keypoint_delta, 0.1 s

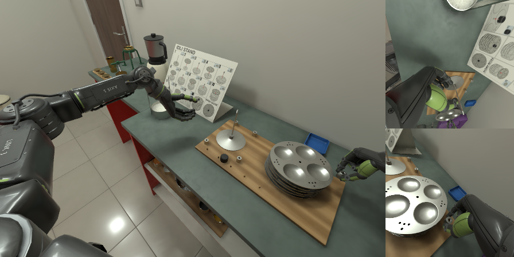R 463 441 267, -20 98 5, 25 0 97, 6, tips 15 31 125, 16 59 126, 6 44 67, -10 42 59, -22 41 54. L 1 377 532, 98 17 11, 17 -99 2, 35, tips 15 -22 125, 21 -72 125, 4 -72 125, -12 -72 122, -28 -75 109. Base. Camera 544, 0 68 73, 100 0 0

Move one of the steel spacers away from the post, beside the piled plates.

R516528489501500505498500494t500506498i501494499m500500499r500500500l501499499 L500500500499505500501496500t500500500i500500500m500500500r500500500l500500500
